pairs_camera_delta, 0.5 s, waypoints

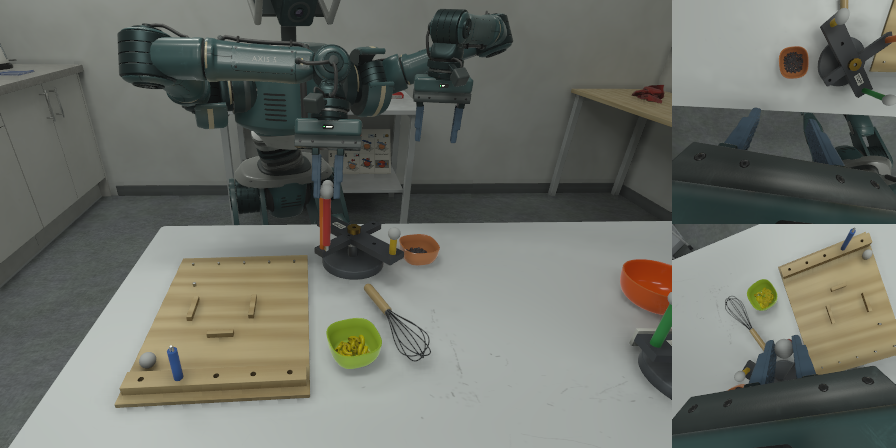R -15 -56 698, -3 100 8, -100 -3 3, 23. L 213 -189 864, -1 88 48, -99 -7 11, 64. Base. Camera 1265, 1 -88 -48

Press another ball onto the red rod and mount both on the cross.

R: position x=+91 y=-21 z=+76 rotation rx=+0.4 ry=-13.1 rz=-7.5 grip=-12 | L: position x=+0 y=+0 z=+0 | base forward=-1 left=+0 turn_left=+0.0
